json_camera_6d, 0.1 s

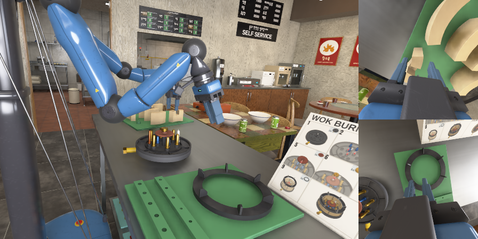R 121 -1 675, 34 91 22, 42 6 -91, 22. L -45 -78 1382, -6 96 27, -81 -21 54, 54. Base. Camera 1226, 7 -96 -27
{"right": {"position": [0.121, -0.001, 0.675], "rotation": [0.841, -0.401, 0.364, 0.420, 0.060, -0.905], "gripper": 0.022}, "left": {"position": [-0.045, -0.078, 1.382], "rotation": [-0.576, 0.185, -0.796, -0.815, -0.207, 0.542], "gripper": 0.054}, "base": [0.000, 0.000, 0.000]}

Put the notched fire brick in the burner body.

{"right": {"position": [0.121, -0.001, 0.675], "rotation": [0.841, -0.400, 0.364, 0.420, 0.059, -0.905], "gripper": 0.022}, "left": {"position": [-0.043, -0.054, 1.387], "rotation": [-0.576, 0.184, -0.796, -0.815, -0.207, 0.542], "gripper": 0.054}, "base": [0.000, 0.000, 0.000]}
